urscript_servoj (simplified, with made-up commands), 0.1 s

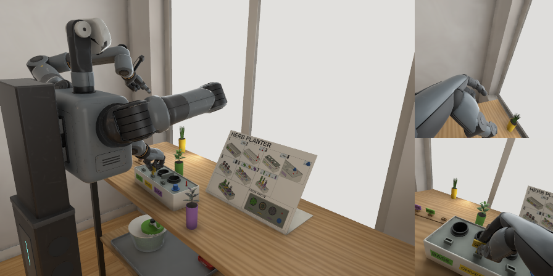R joints 97 28 -98 131 -144 87 -31, 352 74 117, 18 35 -92, 98 -16 13, 1, tips 17 38 124, 24 55 125, 6 56 125, -13 41 61. L joints 142 111 -118 129 -118 88 -44, 509 339 412, 70 -9 -71, -13 -99 0, 41, tips 17 -7 124, 27 -85 125, 6 -44 74, -13 -40 67. Torso joints 658. Camera -349 -885 616, 71 65 -29, 68 -73 3
right: servoj([1.6890, 0.4918, -1.7088, 2.2822, -2.5198, 1.5157, -0.5446])
right: rq_move(253)
right: set_thumb([0.017, 0.038, 0.124])
right: set_index([0.024, 0.055, 0.125])
right: set_middle([0.006, 0.056, 0.125])
right: set_ring([-0.013, 0.041, 0.061])
left: servoj([2.4724, 1.9308, -2.0531, 2.2465, -2.0549, 1.5342, -0.7617])
left: rq_move(147)
left: set_thumb([0.017, -0.007, 0.124])
left: set_index([0.027, -0.085, 0.125])
left: set_middle([0.006, -0.044, 0.074])
left: set_ring([-0.013, -0.040, 0.067])
set_torso([0.658])

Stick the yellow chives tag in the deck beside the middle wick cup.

right: servoj([1.6841, 0.4855, -1.7149, 2.2763, -2.5272, 1.5147, -0.5411])
right: rq_move(255)
right: set_thumb([0.017, 0.044, 0.122])
right: set_index([0.024, 0.053, 0.125])
right: set_middle([0.006, 0.055, 0.124])
right: set_ring([-0.013, 0.041, 0.062])
left: set_thumb([0.016, -0.007, 0.124])
left: set_middle([0.006, -0.044, 0.075])
